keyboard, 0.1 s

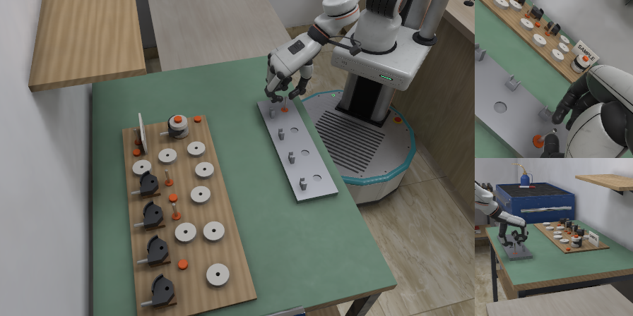R 135 771 874, -9 100 -3, -91 -9 -41, 7, tips 24 46 155, 25 87 157, 9 62 104, -14 57 93, -31 56 84. Base. Camera 827, -1 77 64, 100 1 0

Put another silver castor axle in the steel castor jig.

> a1 r15 w1
